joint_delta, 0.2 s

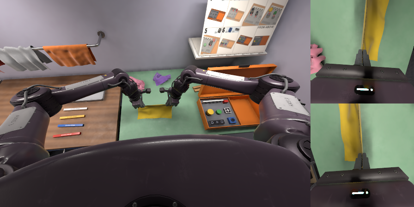R joints 64 44 -89 97 -63 -11 49, 445 -126 71, 1 25 -97, 100 -3 0, 2. L joints 66 31 -90 90 -65 -13 52, 451 45 71, -1 -25 -97, -100 3 0, 2. Torso joints 798. Base. Head -6 62. Camera 121 -7 710, 47 -5 -88, -10 -99 0

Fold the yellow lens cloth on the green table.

R496476496450512507474498 L497479495447514510469498 B500500500
